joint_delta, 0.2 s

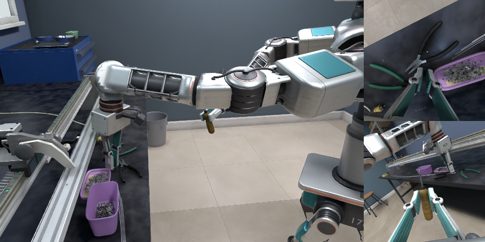R joints 101 -13 -105 75 -42 -8 -36, 523 401 107, 11 98 -18, 97 -14 -17, 20. L joints 97 50 -64 37 -141 107 131, 711 673 18, 13 1 -99, -2 100 0, 10. Torso joints 160. Camera 149 1218 468, 46 -80 -39, -87 -50 -2

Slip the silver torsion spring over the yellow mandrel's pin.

R501500501499500500500480 L497501502501502496502495
